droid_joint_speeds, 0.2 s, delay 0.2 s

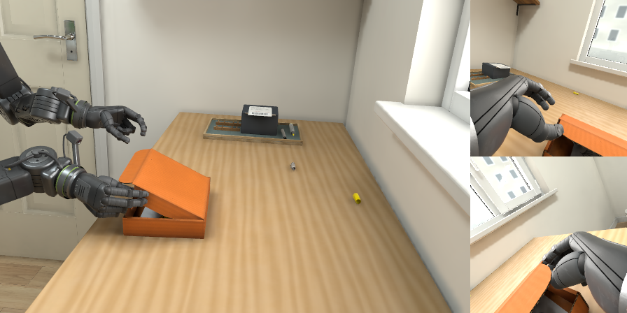R joints 0 7 -35 104 -66 -59 150, 528 -100 83, 92 29 -27, 32 -95 6, 0, tips 13 35 103, 20 47 105, 6 47 106, -9 36 47, -18 35 42. L joints 2 32 -42 129 -39 -62 121, 475 106 135, 72 -50 -49, -67 -70 -27, 31, tips 13 -17 105, 20 -62 105, 5 -62 105, -9 -34 55, -19 -34 49. Torso joints 700. Base. Camera 674 -834 443, 3 94 -35, 100 -2 5

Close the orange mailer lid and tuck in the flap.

[0.00, 0.00, 0.00, 0.00, 0.00, 0.00, 0.00, 1.00, 0.007, 0.002, 0.000, 0.000, 0.000, 0.000, 0.000, 0.000, 0.000, 0.000, 0.000, 0.000, 0.000, 0.000, 0.000, 0.64, 0.08, -0.36, -0.17, 0.89, 0.11, -0.89, 0.61, 0.000, 0.000, 0.000, 0.000, 0.000, 0.000, 0.000, 0.000, 0.000, 0.000, 0.000, 0.000, 0.000, 0.000, 0.000, 0.000, 0.000, 0.000, 0.00]
